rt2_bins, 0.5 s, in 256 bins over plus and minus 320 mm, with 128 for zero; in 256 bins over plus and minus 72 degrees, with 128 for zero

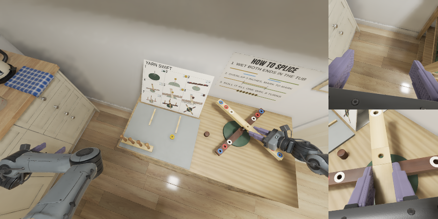R 449 -481 149, 59 51 -63, 65 -76 0, 32. L 338 598 127, 67 -1 -74, -16 -98 -13, 94. Camera 221 1 888, 43 1 -90, 3 -100 0

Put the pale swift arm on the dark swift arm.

0 128 128 124 127 128 127 255 128 128 128 128 128 128 0
